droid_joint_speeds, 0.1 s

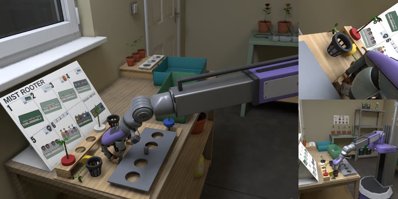R joints -30 83 228 -16 -48 15, 771 375 25, 4 -12 -99, 94 33 0, 7, tips 16 37 121, 24 60 122, 6 59 123, -9 31 75, -18 31 67. Torso joints 610. Camera 338 1007 616, 37 -82 -44, -92 -39 -5

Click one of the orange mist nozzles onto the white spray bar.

[0.00, 0.00, 0.000, 0.00, 0.00, 0.00, 1.00, -0.004, -0.021, 0.009, 0.000, 0.000, 0.000, 0.004, 0.010, 0.004, 0.001, -0.004, -0.012, 0.000, 0.000, -0.019, 0.000]
